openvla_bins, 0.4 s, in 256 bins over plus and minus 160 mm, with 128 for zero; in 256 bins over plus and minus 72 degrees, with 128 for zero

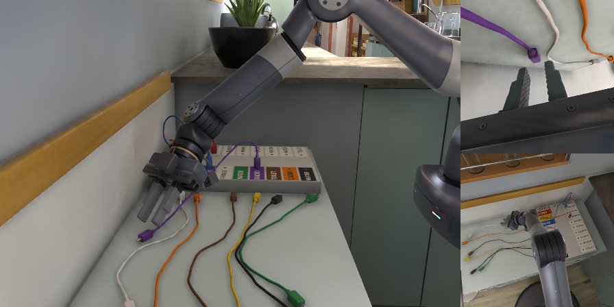R -143 114 818, -40 81 -43, 85 15 -51, 23. Base. Camera 383, 0 -96 -29

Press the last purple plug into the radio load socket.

124 143 126 128 128 129 53 128 128 128
